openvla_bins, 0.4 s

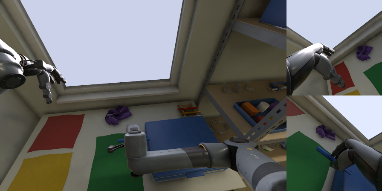R -56 223 616, -1 71 70, -11 -70 71, 10, tips 17 33 123, 25 60 125, 6 60 124, -14 59 121. L -339 -23 471, 0 74 67, 14 66 -74, 96, tips 17 13 122, 29 -106 123, 6 -107 125, -18 -107 121. Base. Head -8 42. Camera 1495, 0 -74 -67

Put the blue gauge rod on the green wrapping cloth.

79 172 112 122 129 128 0 128 128 128 128 128 128 128 128 128 128 128 128 128 128 128 128 128 128 255 128 128 128 128 128 128 128 128 128 128 128 128 128 128 128 128 128
